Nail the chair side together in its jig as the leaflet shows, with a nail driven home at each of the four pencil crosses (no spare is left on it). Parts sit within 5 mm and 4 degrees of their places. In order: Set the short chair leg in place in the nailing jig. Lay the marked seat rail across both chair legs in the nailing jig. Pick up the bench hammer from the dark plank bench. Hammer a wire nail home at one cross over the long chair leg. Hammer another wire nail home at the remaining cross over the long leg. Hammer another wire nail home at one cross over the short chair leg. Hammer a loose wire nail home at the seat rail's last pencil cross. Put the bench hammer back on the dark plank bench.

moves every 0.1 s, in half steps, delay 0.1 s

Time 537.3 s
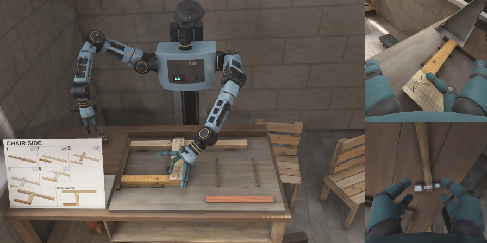C538 R365748561500600499470501595056t519464631i519536631m481536631r481464631e374663632 L467751479424554465446476580112t519591616i519409617m481412619r481507631e544688558

L505508510
L505510507
L503508505
L506504505
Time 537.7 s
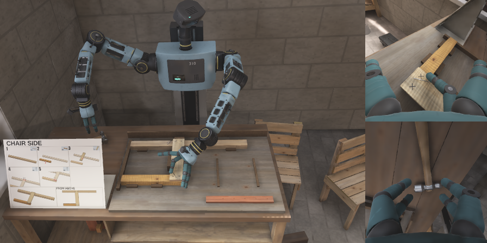C538 R365747561500600499470501595056t518464631i519536631m481536631r481464631e374663632 L468753480424554465446476580112t519591616i519409617m481412619r481507631e546688558

L508502507
L509500505r500501501
L510500506
L510500506r500501501
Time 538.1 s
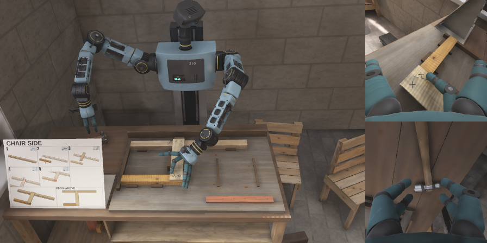C538 R365747561500600499470501595056t519464631i519536631m481536631r481464631e374663632 L468753481424554464446476580112t519591616i519409617m481412619r481508631e547688558

L510500506
L509500505r500499500
L509500505r500498499
L510500503r500497498
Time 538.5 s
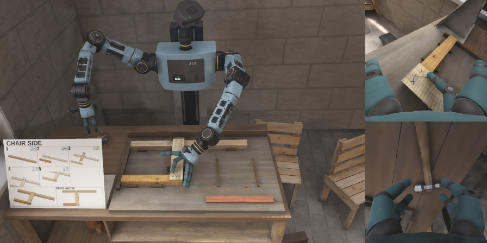C538 R365748561500600499470501595056t519464631i519536631m481536631r481464631e374663632 L470753481424554465446476580112t519591616i519409617m481412619r481509632e548688558

L512500505r500495497
L512500505r500495497
L510500503
L510500503r500497499
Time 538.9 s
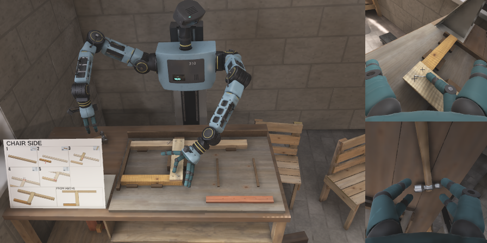C538 R365748561500600499470501595056t518464631i519536631m481536631r481464631e374663632 L471753482424554465446476580112t519591616i519409617m481412619r481507630e550687558

L510500503r500499501
L511500502r500501502
L511500502r500502503
L511500502r500502503
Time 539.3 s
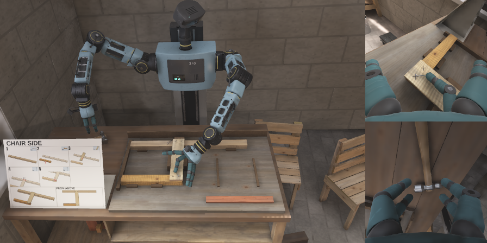C538 R365748561500600499470501595056t518464631i519536631m481536631r481464631e374663632 L473753482424554465446476580112t519591616i519409617m481412619r481508631e551687558

L510500501r500502502
L509500502r500500499
L509500502r500500498
L506500502r500502499
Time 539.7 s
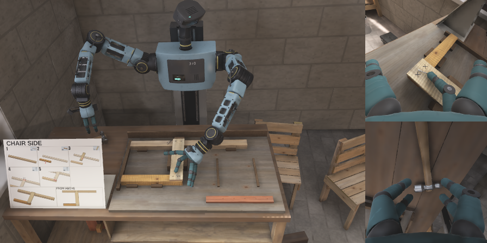C538 R365748561500600499470501595056t519464631i519536631m481536631r481464631e374663632 L474753482424554465446476580112t519591616i519409617m481412619r481511634e552687558

L502498504r500501498
L496494507r500498498
L494490510r500495497
L494488510r500496499
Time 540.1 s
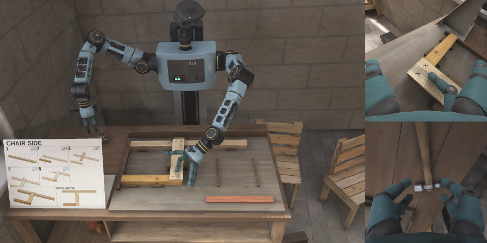C538 R365748561500600499470501595056t519464631i519536631m481536631r481464631e374663632 L474753482424554465446476580112t519591616i519409617m481412619r481511631e552686559

L494488510r500498500
Lr500500501
hold
hold
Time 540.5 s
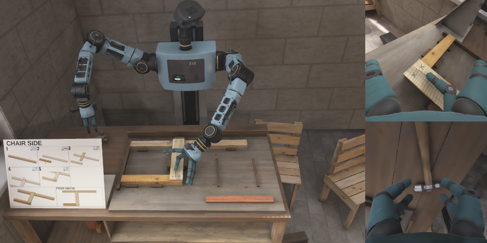C538 R365747561500600499470501595056t519464631i519536631m481536631r481464631e374663632 L473752483424554465446476580112t519591616i519409617m481412619r481508630e552684559

hold
hold
hold
hold
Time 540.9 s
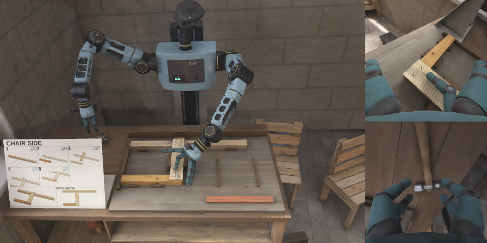C538 R365748561500600499470501595056t518464631i519536631m481536631r481464631e374663632 L473751483424554465446476580112t519591616i519409617m481412619r481508631e552684559

hold
hold
hold
L500498494
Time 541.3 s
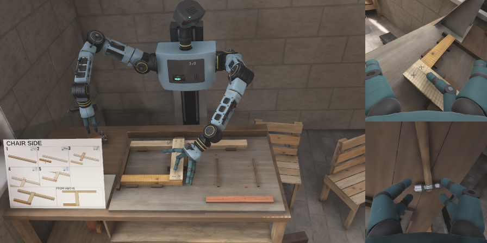C538 R365748561500600499470501595056t518464631i519536631m481536631r481464631e374663632 L473751483424554465446476580112t519591616i519409617m481412619r481508631e552684559

L495498488
L491498479
L488498474
L489500472
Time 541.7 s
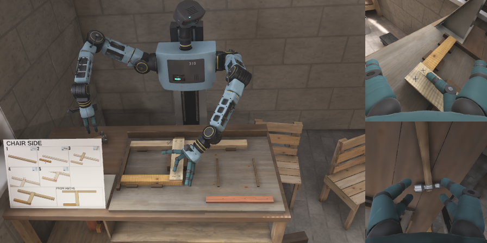C538 R365747561500600499470501595056t518464631i519536631m481536631r481464631e374663632 L471751481424554465446476580112t519591616i519409617m481412619r481508631e550686559

L491500477
L495506488
L498508496
L504508501
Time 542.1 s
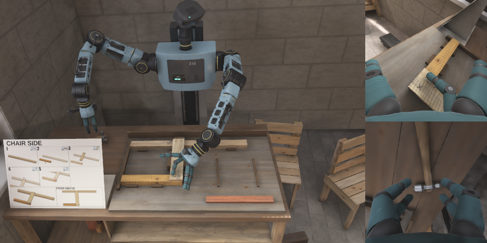C538 R365748561500600499470501595056t519464631i519536631m481536631r481464631e374663632 L470752477424554465446476580112t519591616i519409617m481412619r481508631e544690558

L507506501
L510502501
L510500501
L510500501
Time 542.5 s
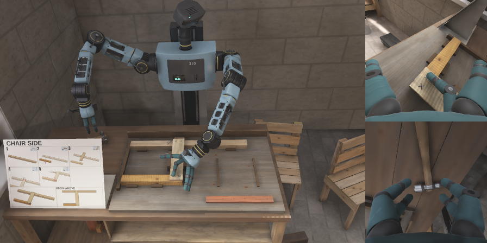C538 R365747561500600499470501595056t519464631i519536631m481536631r481464631e374663632 L470753476424554465446476580112t519591616i519409617m481412619r481508631e544691558

L510500501r500499500
L511500502
L511500502r500498500
L511500502r500497499
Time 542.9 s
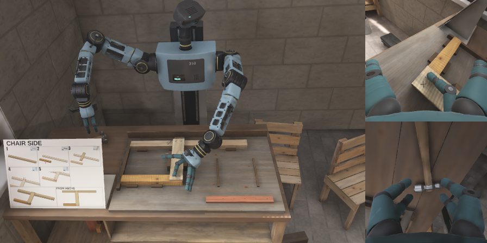C538 R365748561500600499470501595056t519464631i519536631m481536631r481464631e374663632 L472753476424554465446476580112t519591616i519409617m481412619r481509632e546691558

L510500503r500496499
L510500503r500495498
L510500503r500494497
L513500503
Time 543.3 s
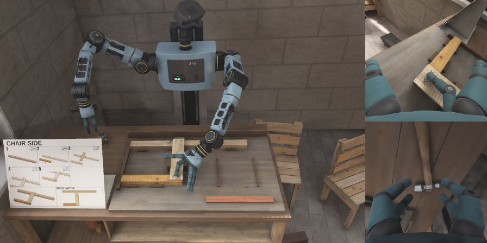C538 R365748561500600499470501595056t519464631i519536631m481536631r481464631e374663632 L473753476424554465446476580112t519591616i519409617m481412619r481507631e547690558

L513500503
L512500505r500498499
L510500506r500501500
L510500506r500503502
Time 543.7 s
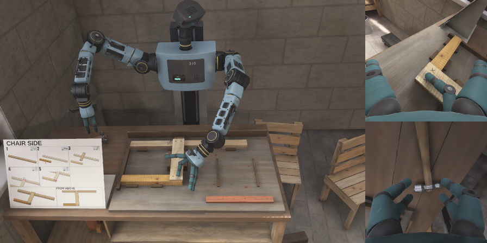C538 R365748561500600499470501595056t519464631i519536631m481536631r481464631e374663632 L475753477424554465446476580112t519591616i519409617m481412619r481505630e548690558

L512500505r500506503
L510500506r500508503
L509500508r500508503
L508500507r500506502
